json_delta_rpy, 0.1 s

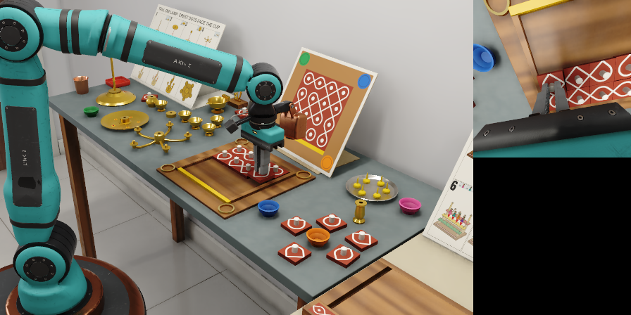R 574 -247 46, 0 0 -100, -15 99 0, 11. Camera -83 -1249 703, 45 76 -46, 86 -51 0

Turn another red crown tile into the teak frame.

{"arm": {"position": {"x": 0.1, "y": 0.0, "z": -1.5}, "grip": 0.00}}
